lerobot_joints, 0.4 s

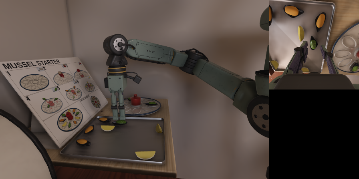R joints 66 107 -74 102 -69 101 -143, 684 -95 54, 0 0 -100, 7 -100 0, 41. Torso joints 582. Base. Camera 527 411 270, 18 -95 -24, -98 -18 -5
{"j1.pos": 66.1, "j2.pos": 107.4, "j3.pos": -74.0, "j4.pos": 102.1, "j5.pos": -69.3, "j6.pos": 101.0, "j7.pos": -143.3, "grip.pos": 34, "t1.pos": 581.7, "forward.pos": 0.0, "left.pos": 0.0, "turn_left.pos": 0.0}

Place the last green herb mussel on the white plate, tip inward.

{"j1.pos": 66.5, "j2.pos": 106.2, "j3.pos": -75.1, "j4.pos": 103.2, "j5.pos": -70.7, "j6.pos": 99.9, "j7.pos": -143.2, "grip.pos": 34, "t1.pos": 581.7, "forward.pos": 0.0, "left.pos": -0.1, "turn_left.pos": 0.0}
